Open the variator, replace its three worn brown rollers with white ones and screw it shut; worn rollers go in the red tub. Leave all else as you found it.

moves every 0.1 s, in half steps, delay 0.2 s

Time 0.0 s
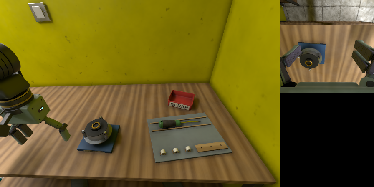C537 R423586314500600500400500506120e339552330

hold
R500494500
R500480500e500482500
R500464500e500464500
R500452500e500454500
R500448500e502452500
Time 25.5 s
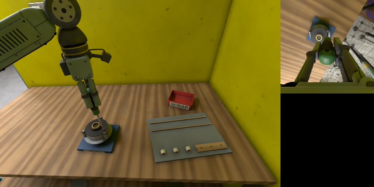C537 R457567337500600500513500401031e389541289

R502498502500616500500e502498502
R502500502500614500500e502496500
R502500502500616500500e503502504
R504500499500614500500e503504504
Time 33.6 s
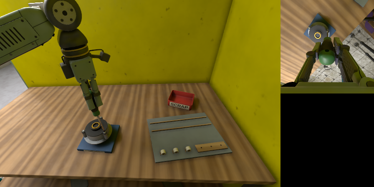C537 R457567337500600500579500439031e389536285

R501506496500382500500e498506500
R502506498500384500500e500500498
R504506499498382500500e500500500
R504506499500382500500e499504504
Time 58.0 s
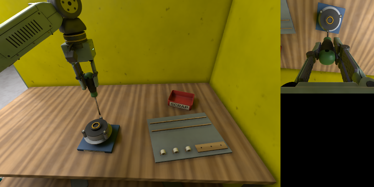C537 R449564358500600500401500515031e396543297

R500512498500522500500
R500512500
R500510502
R500508500500500500500
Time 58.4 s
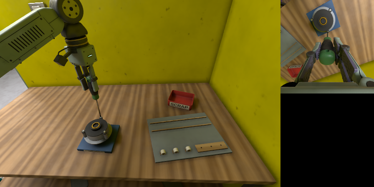C537 R450568358500600500415500553031e395543296

hold
R500508502
hold
R500508502500492500500
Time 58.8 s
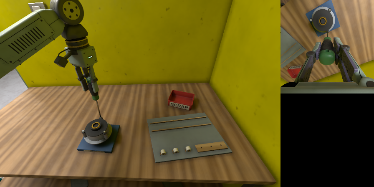C537 R450568358500600501415500553031e395543296

R498508502500450500500
R499508504500406498500
R497508505500386498500
R497506505500384500500e502470482
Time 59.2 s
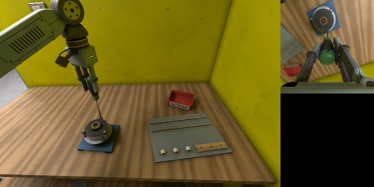C537 R450568358500600501402500521031e395541295

R496506503500384500500
R496506501500382500500
R496506501500382500500
R496506501500380500500e501490492
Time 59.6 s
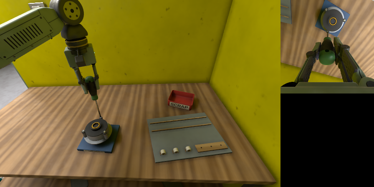C537 R449568359500600501420500440031e395535291

R498506498500380500500e496508503
R498506498500380500500
R498506498500382498500e496502499
R497506496500382498500e496504499
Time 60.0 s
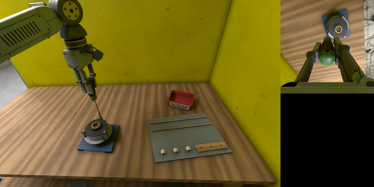C537 R448568358500600501496501400031e395533290

R500506498500384498500e496504499
R499506496500382498500e498500498
R502506498500380498500e496506503
R502506498500380498500e498500498
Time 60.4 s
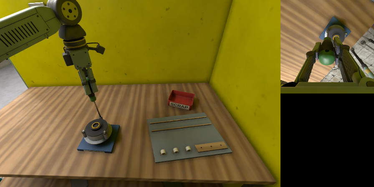C537 R448568358500600501573501432031e395533289

R502506498500380498500e496504501
R502506498500382498500e498502500
R504506499500380498500e498504502
R504506499500382498500e499508504
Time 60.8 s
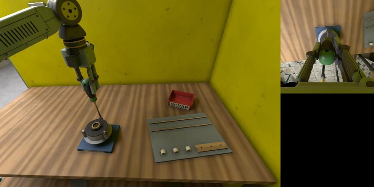C537 R448568357500600501600500502031e395533289

R504506499500382498500e498504502
R504506501500380498500e500502502
R504506501500380498500e502498502
R505504503500390500500e499512508
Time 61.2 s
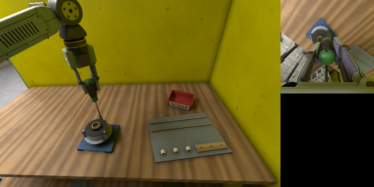C537 R449568357500600500553500585031e395533290

R502498502500430500500
R500492502500482498500
R498490498500542498500
R498494498500590500500
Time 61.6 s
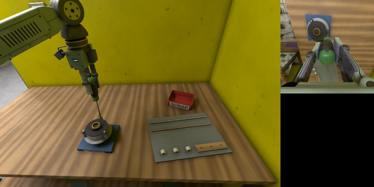C537 R449567357500600500506500600031e395534291

R498500498500612500500
R498500498500614500500
R496500501500614500500
R496500501500612502500e499514508
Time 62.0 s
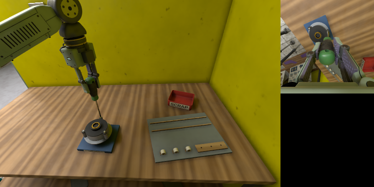C537 R449567357500600500566500575031e394540293

R496500503500612502500e500498498
R496498503500616500500
R498498502500614500500e500498498
R499500504500616500500
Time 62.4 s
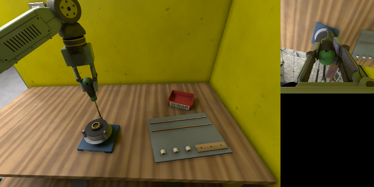C537 R448566357500600500599500489031e394542295

R498500502500616500500e502496500
R501502504500618500500e502498500
R500500502500614500500e502498500
R502498502500614500500e502498502
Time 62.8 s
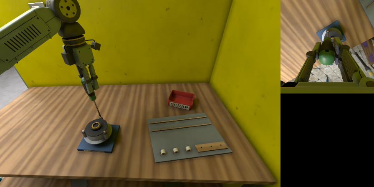C537 R448567358500600500556500417031e394542295

R503498504500616500500e503502504
R503500504500618500500e504496501
R502502502500616500500
R502500502500614500500e502496500
